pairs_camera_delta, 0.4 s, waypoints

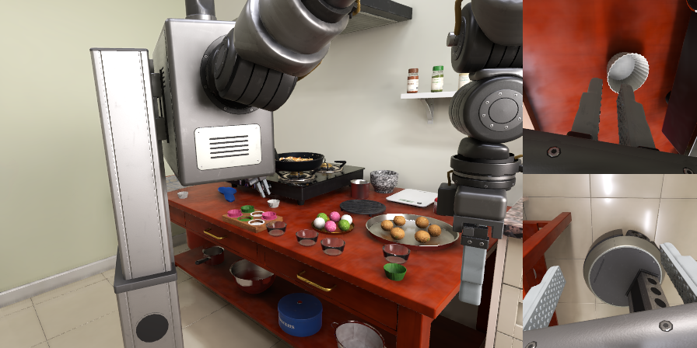R 273 128 424, 5 97 22, -56 21 -80, 92. L 16 82 1406, 35 87 36, 81 -47 35, 16. Base. Camera 451, -4 -98 -21

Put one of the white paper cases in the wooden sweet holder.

R: position x=+0 y=+0 z=+0 | L: position x=+8 y=+22 z=+10 | base forward=+0 left=+0 turn_left=+0.0
